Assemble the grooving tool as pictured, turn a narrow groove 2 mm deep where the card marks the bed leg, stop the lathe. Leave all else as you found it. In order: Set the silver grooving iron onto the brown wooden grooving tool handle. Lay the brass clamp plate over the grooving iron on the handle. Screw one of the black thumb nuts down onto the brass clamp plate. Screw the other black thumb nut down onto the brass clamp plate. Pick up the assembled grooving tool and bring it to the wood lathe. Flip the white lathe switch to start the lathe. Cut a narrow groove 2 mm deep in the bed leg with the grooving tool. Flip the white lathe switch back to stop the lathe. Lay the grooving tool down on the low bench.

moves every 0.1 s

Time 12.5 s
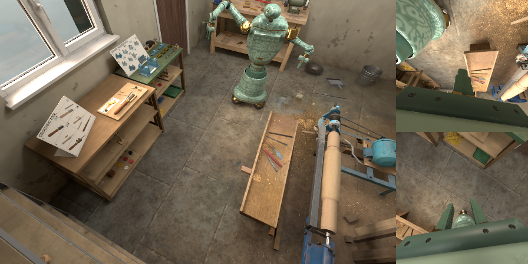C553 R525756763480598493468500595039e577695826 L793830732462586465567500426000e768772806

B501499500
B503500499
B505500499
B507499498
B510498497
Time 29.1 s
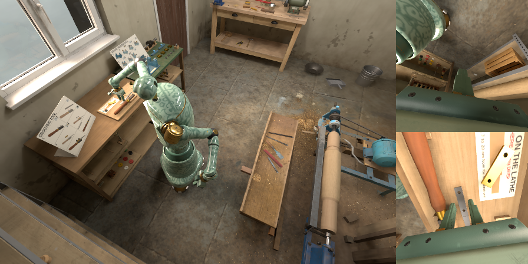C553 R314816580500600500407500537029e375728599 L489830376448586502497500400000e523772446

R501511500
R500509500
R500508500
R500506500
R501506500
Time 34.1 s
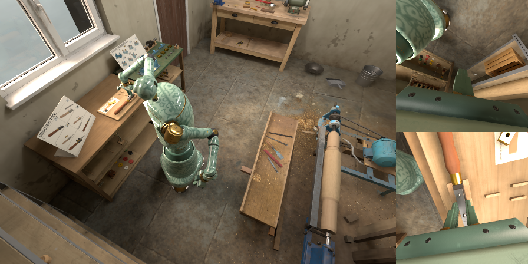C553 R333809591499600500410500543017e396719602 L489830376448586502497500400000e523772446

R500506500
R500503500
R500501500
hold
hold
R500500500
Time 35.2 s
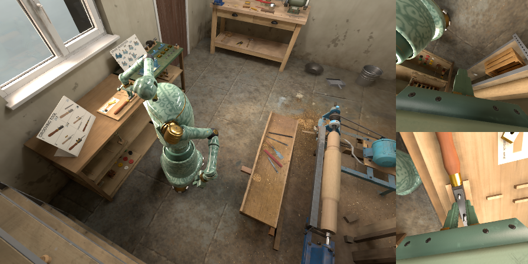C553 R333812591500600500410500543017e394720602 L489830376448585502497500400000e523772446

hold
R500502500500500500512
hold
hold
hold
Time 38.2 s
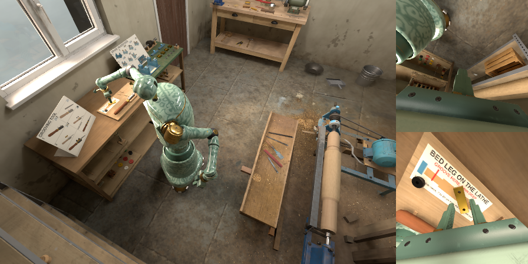C553 R288814575500600500451501587035e356739589 L489830376448586502497500400000e523772446

R501517500
R500511500
R500507500
R500505500
hold
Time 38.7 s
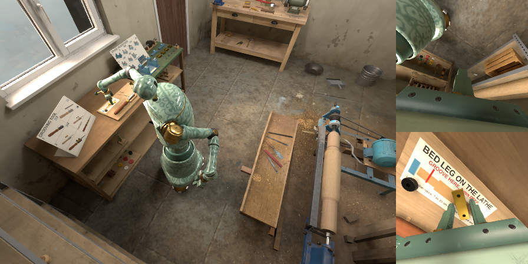C553 R288819575500600500451500587035e355741588 L489830376448586502497500400000e523772446

R500500500500500500465
hold
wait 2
R500498500
R500493500
R500487500
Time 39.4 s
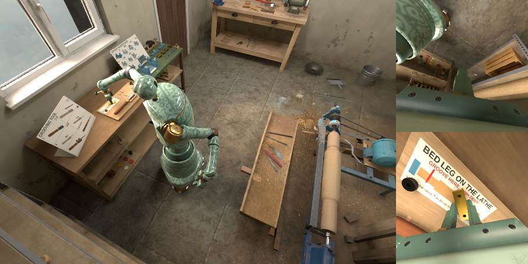C553 R288818575500600500452500587023e355741588 L489830376448586502497500400000e523772446

R502477500500499500500
R507470500500496500500
R519467503500490500500
R531470506500483500500
R542477509500478499500e536473518
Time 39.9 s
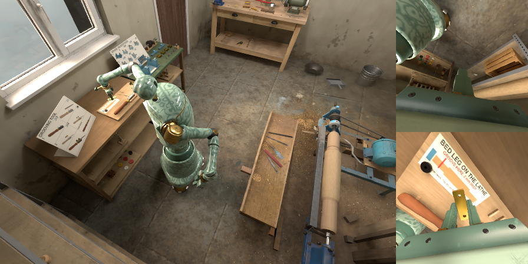C553 R295804576499600500440499580023e364732594 L489830376448586502497500400000e523772446

R549484509499476499500e542473517
R553492510499475499500e544474514
R552498510500476499500e542477510
R542501507500481499500e533485506
R528501505499487499500
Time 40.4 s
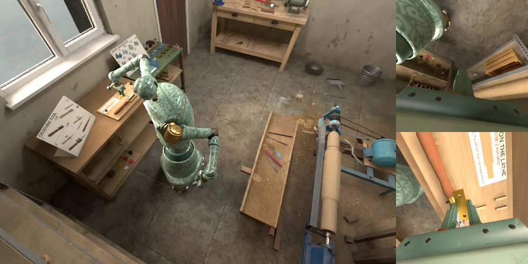C553 R321800581499600501412499548023e385719600 L489830376448585502497500400000e523772446

R514500503499493499500
R505500501
R501500500
hold
R501499501
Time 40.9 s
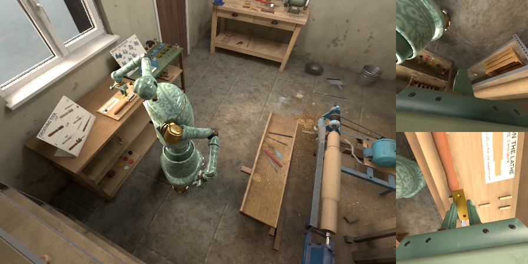C553 R324800582500600500410500543023e388718601 L489830376448586502497500400000e523772446

R503500503
R507501507
R512501513
R517502517
R517503517
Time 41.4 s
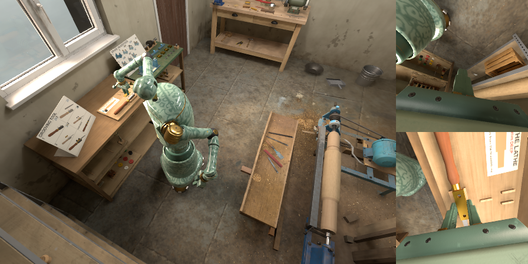C553 R329801587500600500410500543023e393717601 L489830376448586502497500400000e523772446

R514504514
R509504509
R504503504501501500500
R501502502
hold
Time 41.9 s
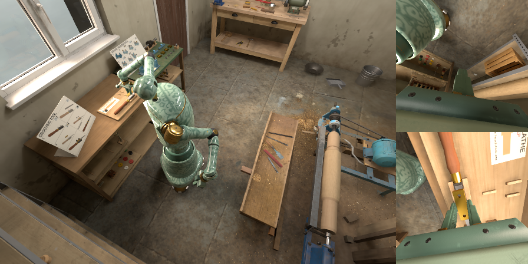C553 R333803591500600500410500543023e397716601 L489830376448586502497500400000e523772446

R500501500
R500502499
R500504500e499505501
R500507500
R501508500
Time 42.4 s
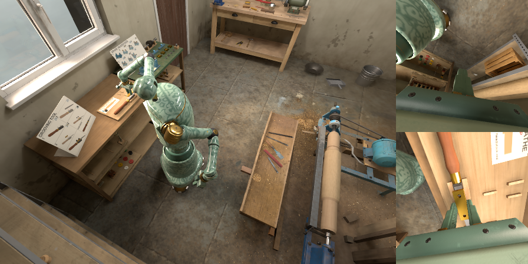C553 R333805591500600500410500544023e396717602 L489830376448585502497500400000e523772446

R501510500
R501514500
R501517500
R501518500
R500516500
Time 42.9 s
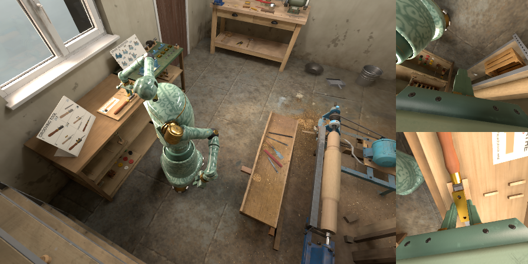C553 R333807591499600500410499543022e395718602 L489830376448585502497500400000e523772446

hold
R500513500
hold
hold
R501506499
R501502498
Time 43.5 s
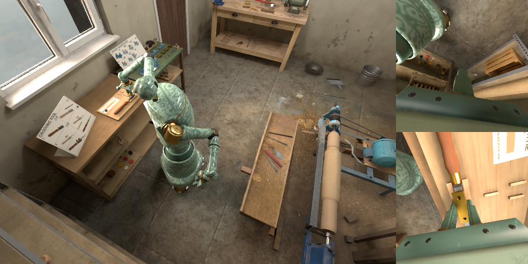C553 R333807591499600501410499544023e395718602 L489830376448585502497500400000e523772446

R501501499
R502501499
R502500501
R501499502
R500499503
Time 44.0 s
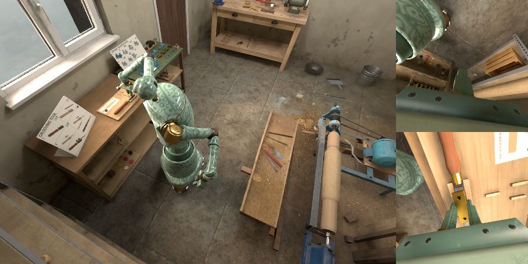C553 R333808591500600500410500543023e396717601 L489830376448586502497500400000e523772446

hold
R499499503
R498499502
hold
R499500501
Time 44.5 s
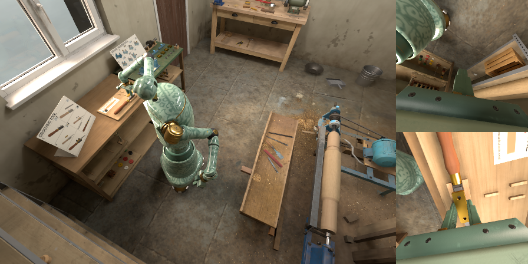C553 R333808591500600500410500543023e395718602 L489830376448586502497500400000e523772446

R499500500
hold
R500500499500500500500
R501500499
hold
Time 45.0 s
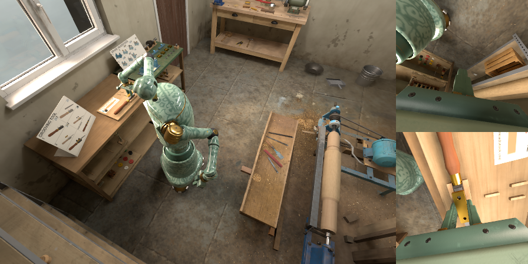C553 R333808591500600500410500543023e395718602 L489830376448586502497500400000e523772446

R501499500
hold
R500501501
R500505501
R500508501
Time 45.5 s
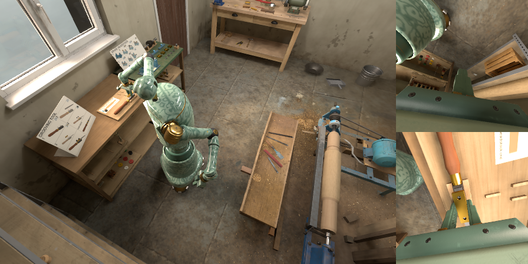C553 R333809591500600500410500543023e395718602 L489830376448586502497500400000e523772446

R500506501
hold
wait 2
R500501501
hold
R500501501
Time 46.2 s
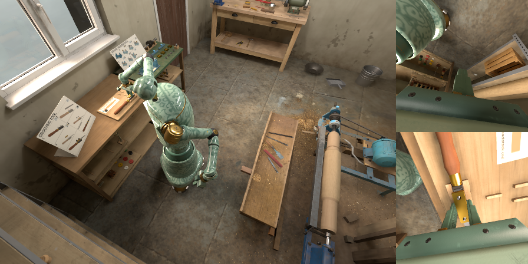C553 R333811591500600500410500543023e394718602 L489830376448586502497500400000e523772446

hold
R500501501500500500512
hold
hold
hold
R500499499
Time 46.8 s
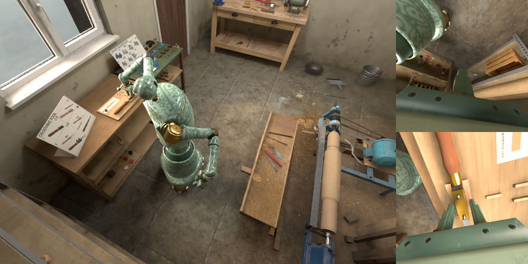C553 R333811591500600500410500543035e394719602 L489830376448586502497500400000e523772446

R500494499e504501501
R500487500
R501480504
R501476510500501500500
R502482524500503500500
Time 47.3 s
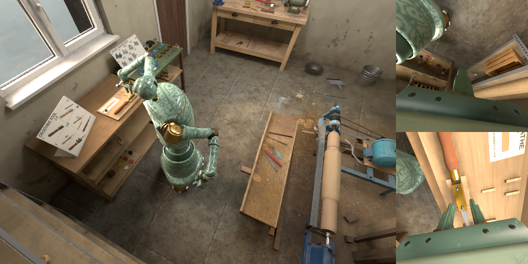C553 R333802594500600500410499544035e397716601 L489830376448586502497500400000e523772446

R503491539500505500500e509501500
R504497550500506500500e507506501
R504499554500507500500e503508502
R504500554500507500500
R504500552500506500500
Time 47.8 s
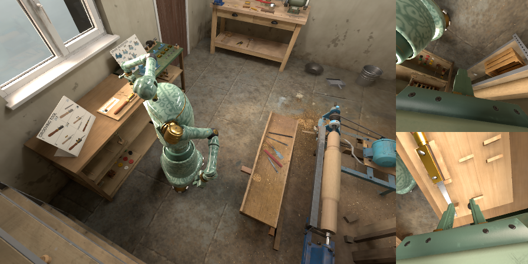C553 R335801621500600499416500554035e400719602 L489830376448585502497500400000e523772446

R503500541501505500500
R502500527
R501500513501501500500
R501500504
hold
R500500500
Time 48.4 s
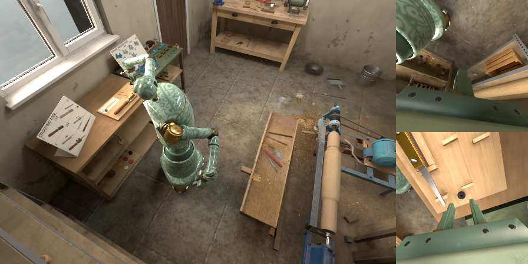C553 R336801631500600500418500557035e398721602 L489830376448586502497500400000e523772446

R500500500500501500500
R500502500500504500500
R500504500500507500500
R500507500501511500500
R500510500501515500500
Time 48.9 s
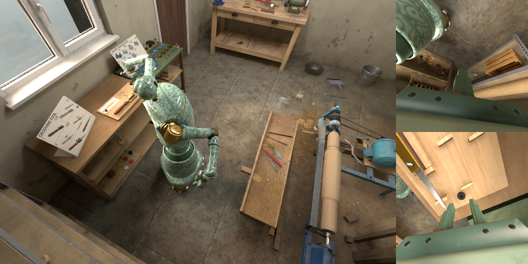C553 R336803631500600500424500566035e397721602 L489830376448586502497500400000e523772446

R500512500500518500500
R501512500500519500500
R501512500500518500500
R501512500500518500500
R500511500500518500500
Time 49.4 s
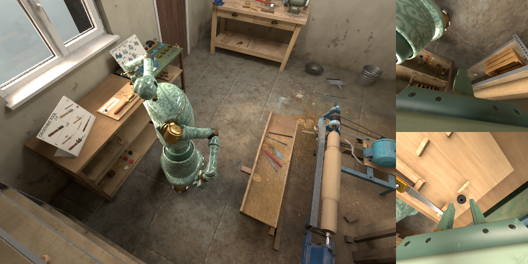C553 R336810631500600500450500587035e393721602 L489830376448586502497500400000e523772446

R500511499500518500500e496504500
R501512499501516500500
R501512500501512500500
R501511500500507500500
R500509500
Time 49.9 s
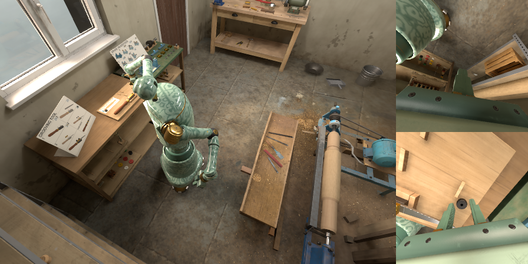C553 R337816631500600500474500597035e391723602 L489830376448586502497500400000e523772446

R500507500500501500500
R500505500
R500503500
R500501500500500500465
hold
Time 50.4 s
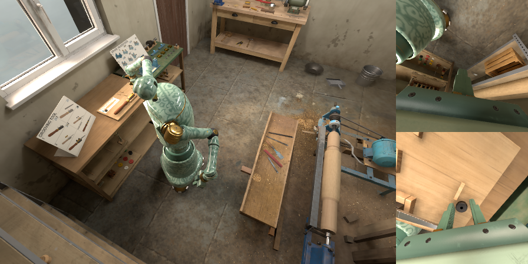C553 R337819631500600500475500597029e389724602 L489830376448586502497500400000e523772446

R500499500
hold
R500498500
R500494500
R500489500
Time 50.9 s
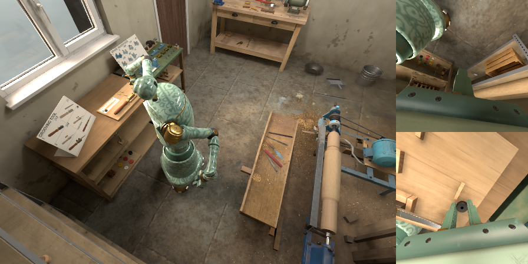C553 R336817631500600500475500597023e390724602 L489830376448586502497500400000e523772446

R501481499500499500500
R500474496500498500500
R497473487500493500500
R494476477499488500500
R491479467499482500500
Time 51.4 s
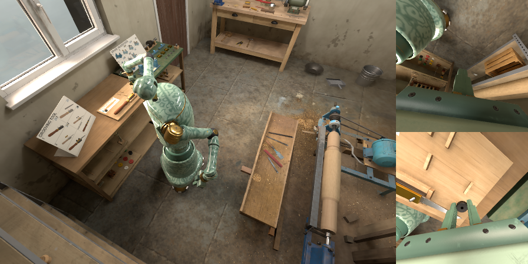C553 R335805624500600500462500593023e394717601 L489830376448586502497500400000e523772446

R490483459499479500500
R489488455500477500500
R488492454500477500500
R488496453499477500500e494503500
R488499453499477500500e491506501
